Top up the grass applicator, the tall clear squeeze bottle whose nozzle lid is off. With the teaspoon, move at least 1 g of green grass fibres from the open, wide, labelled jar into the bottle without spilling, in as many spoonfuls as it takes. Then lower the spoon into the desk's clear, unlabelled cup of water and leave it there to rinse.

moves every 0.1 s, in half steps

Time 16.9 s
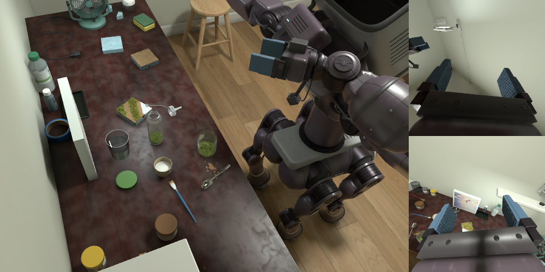C551 R497623503418507443446457572094e520666601 L535624409408508538461475411094e636638330

hold
hold
Re494502497
Re490506496
Re487510493 Le497504497
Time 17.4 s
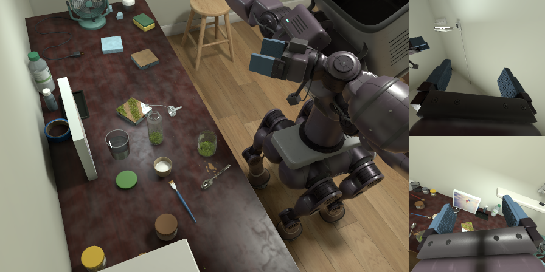C551 R497623503418507443446457572094e519666600 L535624409408508538461475411094e636638330

R499500499500498500460
R499498493497494497460
R495500486496488493460
R486500474495478489460
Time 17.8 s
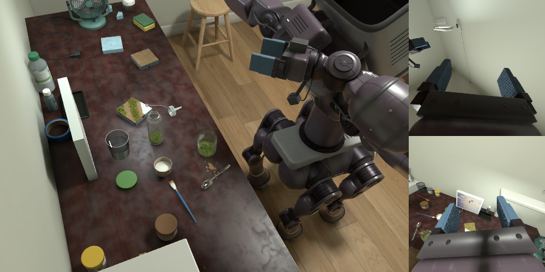C551 R496623501421508440442459571074e518667600 L535624409408508538461474411094e636638330

R484500468493470484462
R485496464491466481500
R484496463489466483500
R485496461488466481500
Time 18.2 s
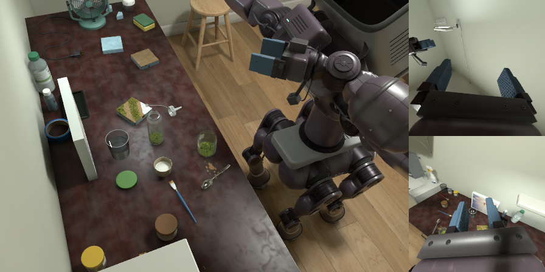C551 R493622493439512421422472556036e518668599 L535624409408508538461475411094e636638330

R485494461486466483500
R487490463483466483500e492496491
R488488462482468484500
R490488463481468485500
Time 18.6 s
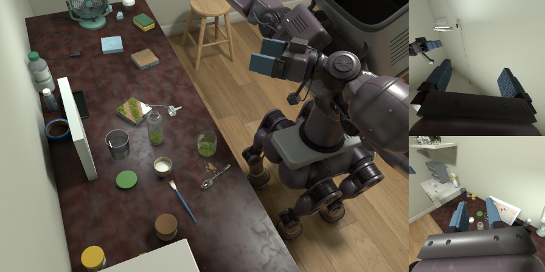C551 R490621485461509409408488538036e516666598 L535624409408508538461474411094e636638330

R491486462479470484500
R491482462476470484500
R491480462476472484500
R489482466478478485500
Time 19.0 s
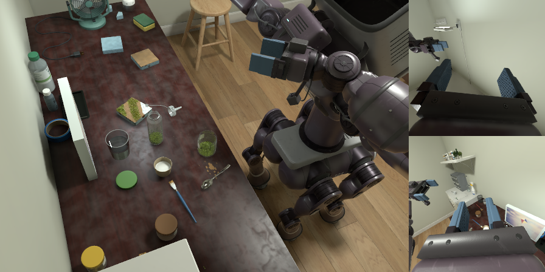C551 R488617477481498402402503519036e516661597 L535624409408508538461475411094e636638330

R489484469478482485500e476494481
R489486469476482484500e454526466
R485488461475478482500e435548452
R484486454474478481500e431552442
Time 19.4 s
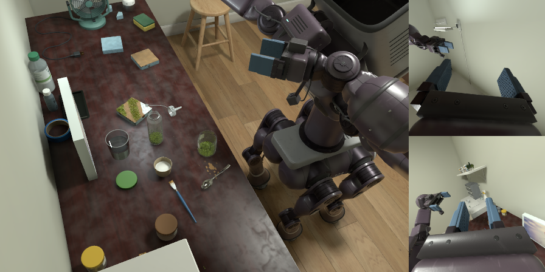C551 R486614470493483402401516504036e508664591 L535624409408508538461475411094e636639330

R488484450472480480500e432552435
R489486447472482477500
R486494444472484474500
R483498439474486473500
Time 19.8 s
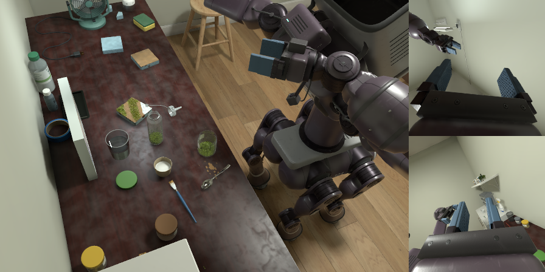C551 R484612460501467406405530489036e496673577 L535624409408508538461475411094e636638330

R487502435475490471500
R489510425477492470500
R489520416480494467500
R494534406485496464500e470466437
